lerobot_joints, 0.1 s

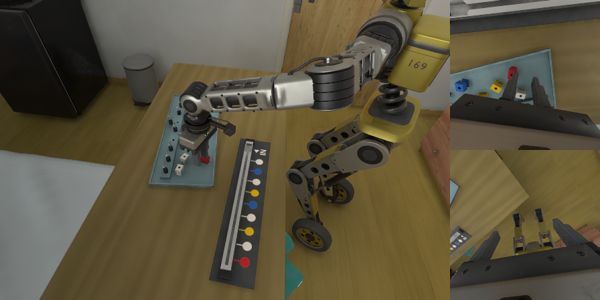R joints 123 18 -87 99 -57 98 -97, 341 -16 300, 0 0 -100, 0 -100 0, 110. L joints 4 102 -27 81 -74 70 -8, 324 605 57, 0 0 -100, -11 99 0, 29. Torso joints 368. Base. Camera -30 984 641, 39 -56 -73, -81 -59 1
{"right_j1.pos": 123.1, "right_j2.pos": 18.3, "right_j3.pos": -87.2, "right_j4.pos": 98.5, "right_j5.pos": -56.7, "right_j6.pos": 97.5, "right_j7.pos": -96.6, "right_grip.pos": 100, "left_j1.pos": 4.5, "left_j2.pos": 101.9, "left_j3.pos": -26.6, "left_j4.pos": 81.1, "left_j5.pos": -74.1, "left_j6.pos": 70.5, "left_j7.pos": -8.4, "left_grip.pos": 26, "t1.pos": 367.8, "forward.pos": 0.0, "left.pos": 0.0, "turn_left.pos": 0.0}

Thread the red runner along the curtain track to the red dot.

{"right_j1.pos": 123.1, "right_j2.pos": 18.3, "right_j3.pos": -87.2, "right_j4.pos": 98.5, "right_j5.pos": -56.7, "right_j6.pos": 97.5, "right_j7.pos": -96.6, "right_grip.pos": 100, "left_j1.pos": 4.3, "left_j2.pos": 102.3, "left_j3.pos": -26.0, "left_j4.pos": 83.1, "left_j5.pos": -74.5, "left_j6.pos": 70.5, "left_j7.pos": -6.3, "left_grip.pos": 26, "t1.pos": 367.8, "forward.pos": 0.0, "left.pos": 0.0, "turn_left.pos": 0.0}
